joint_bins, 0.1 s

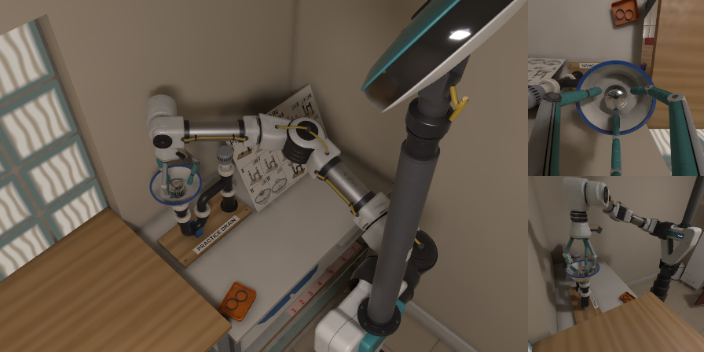R joints 109 10 -92 62 103 -98 -8, 707 -16 323, 0 0 -100, 49 87 0, 64, tips 0 -38 199, 33 19 199, -33 20 199. Torso joints 311. Base. Camera -141 495 1522, 44 -46 -77, -72 -69 0

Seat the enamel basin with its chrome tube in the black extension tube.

133 130 129 133 132 125 131 95 128 128 128 128 128 128 128 128 128 128 128 128 128
